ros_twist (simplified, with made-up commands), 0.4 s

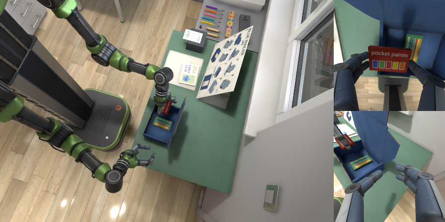R 570 -199 925, 66 53 -53, 71 -67 20, 27, tips 0 -23 146, 12 22 147, -12 22 147. L 564 76 864, 15 1 -99, -6 -100 -2, 82, tips 0 49 146, 12 -50 147, -12 -50 147. Base. Camera 646 -285 1995, -5 28 -96, 96 29 3

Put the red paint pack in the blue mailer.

right_twist: {linear: {x: 0.000, y: -0.001, z: 0.000}, angular: {x: 0.00, y: 0.00, z: 0.00}}
right_gripper: {position: 0.028}
right_thumb: {thumb_x: 0.000, thumb_y: 0.000, thumb_z: 0.000}
right_index: {index_x: 0.000, index_y: 0.000, index_z: 0.000}
right_middle: {middle_x: 0.000, middle_y: 0.000, middle_z: 0.000}
left_twist: {linear: {x: 0.012, y: -0.123, z: -0.081}, angular: {x: 0.00, y: 0.00, z: -0.01}}
left_gripper: {position: 0.067}
left_thumb: {thumb_x: 0.000, thumb_y: 0.000, thumb_z: 0.000}
left_index: {index_x: 0.000, index_y: 0.000, index_z: 0.000}
left_middle: {middle_x: 0.000, middle_y: 0.000, middle_z: 0.000}
cmd_vel: {linear: {x: 0.000, y: 0.000}, angular: {z: 0.000}}
